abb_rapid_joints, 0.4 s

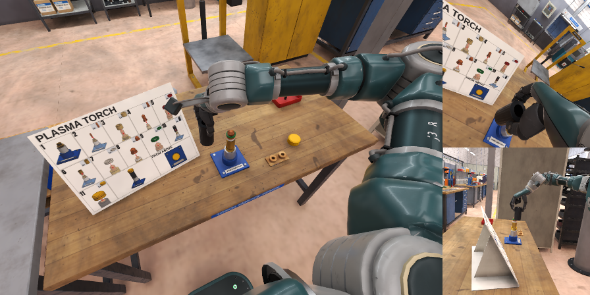R joints 98 60 -99 128 56 -74 74, 494 -150 252, 0 0 -100, 100 -1 0, 37, tips 15 20 124, 24 72 125, 5 71 125, -10 43 56, -22 42 51. Torso joints 766. Base. Head -24 53. Camera 122 -34 660, 55 -24 -80, -40 -92 0
MoveAbsJ [97.8,59.7,-98.6,127.7,56.3,-73.8,74.5], vmax, fine, tool0;
g_MoveTo 36.7;
Set_thumb [15.2,19.9,124.4];
Set_index [23.6,71.9,125.2];
Set_middle [5.5,71.5,125.4];
Set_ring [-10.0,43.3,55.7];
Set_little [-21.8,41.6,51.3];
Set_torso [766.3];
Set_base [0.0,0.0,0.0];
Set_head [-23.7,52.6];

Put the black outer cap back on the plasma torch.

MoveAbsJ [100.5,71.1,-98.9,124.3,62.0,-68.0,59.7], vmax, fine, tool0;
g_MoveTo 22.1;
Set_thumb [17.0,42.2,119.2];
Set_index [22.4,60.7,122.6];
Set_middle [5.4,61.4,122.3];
Set_ring [-10.1,43.6,55.5];
Set_little [-21.1,40.7,52.1];
Set_base [0.1,-0.1,0.0];
